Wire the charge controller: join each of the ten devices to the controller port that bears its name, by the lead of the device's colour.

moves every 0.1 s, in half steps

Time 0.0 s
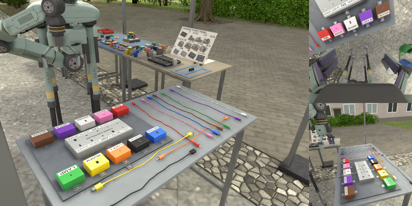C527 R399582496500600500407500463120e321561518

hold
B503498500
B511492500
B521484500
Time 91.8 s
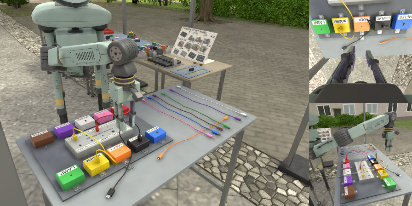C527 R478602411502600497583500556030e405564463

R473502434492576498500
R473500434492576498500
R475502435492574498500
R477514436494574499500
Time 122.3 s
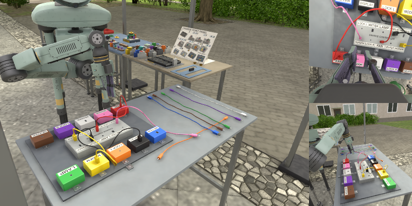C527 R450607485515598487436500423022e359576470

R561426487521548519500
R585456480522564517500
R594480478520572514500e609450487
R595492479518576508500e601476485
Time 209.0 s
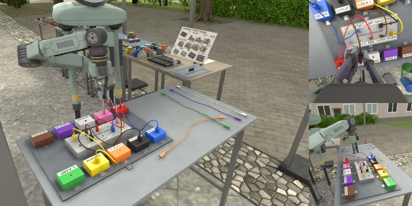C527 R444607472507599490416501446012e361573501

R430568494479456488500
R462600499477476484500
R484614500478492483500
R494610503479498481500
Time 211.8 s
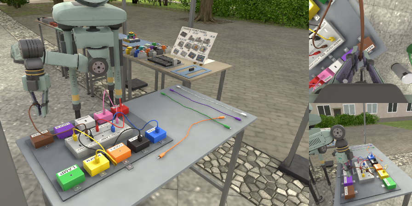C527 R388615447501599487400500497011e341580527

R461576475478534501500
R486576492478524501500
R500558500483514502500
R502536501490506501500
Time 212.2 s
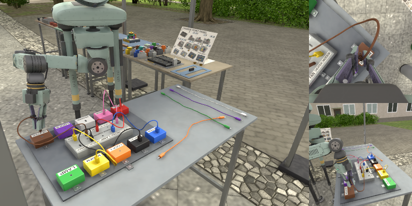C527 R385629445496597474401500513011e337588533

R501520503496504500500
R500510500
hold
R500502500
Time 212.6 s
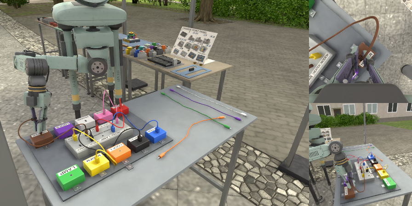C527 R385631445496596473401500514011e336590534

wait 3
R502502501
R502504501499500502500
R502508501
R500510500
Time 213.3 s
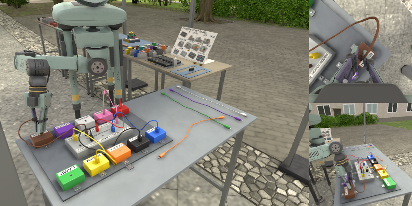C527 R385632445496596473401500514011e336590535

R500510500498500499500
R501510498
R502510501
R500512500
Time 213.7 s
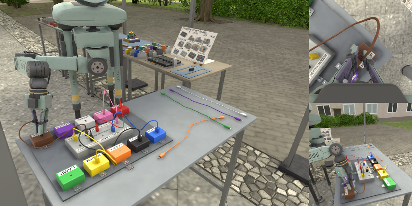C527 R385634445496596472401500514011e336592535

R500514500
R500516500
R500520500
R500522500
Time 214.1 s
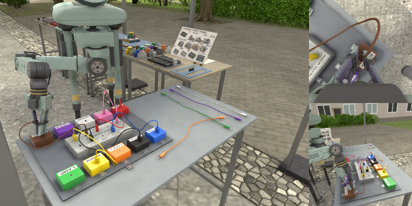C527 R385635445496596471401500514011e336592535

R500522500
R500520500
R500522500
R500524500
R500528500
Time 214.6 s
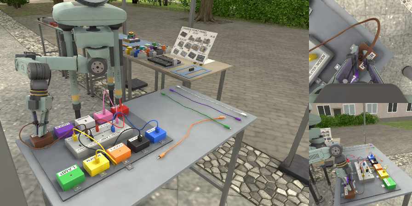C527 R385636445496596471401500514011e336593535

R501502498
hold
R500502500
hold
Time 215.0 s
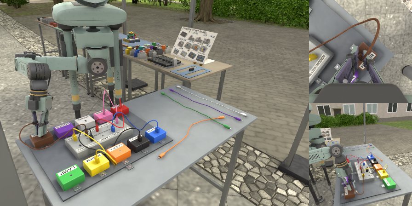C527 R385636445496596472401500514011e336592535

hold
hold
R502500501
R502498501
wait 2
R500498500500500500510
hold
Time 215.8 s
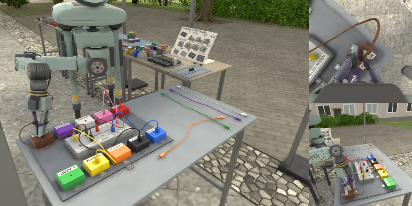C527 R385636445496596472401500514013e336592535

hold
hold
hold
hold
R501492503
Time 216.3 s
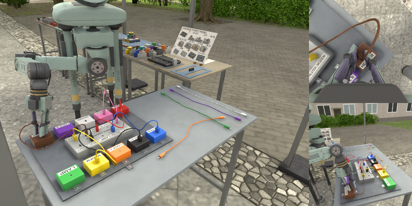C527 R385635445496596472401500514022e336592535

R500476507
R502454520
R505434535
R507424548503500499500
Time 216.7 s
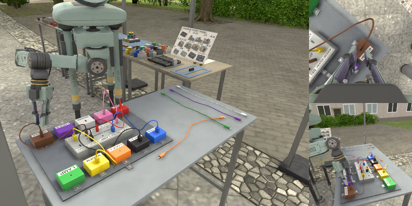C527 R386624451496596472401500514022e335587538

R510420559504500500500
R514416559513500498500
R522410545525498496500e522426490
R543428546528492495503e531412486
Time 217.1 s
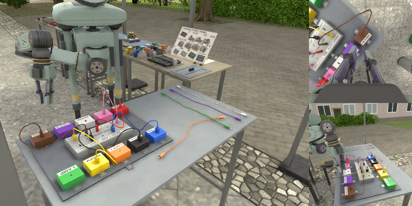C527 R390606462498599483401500513022e337576541

R572466563520488498500e522440494
R588496579512486500500e511474497
R594508582507486500500e508486493
R594512582507486500500e509484489
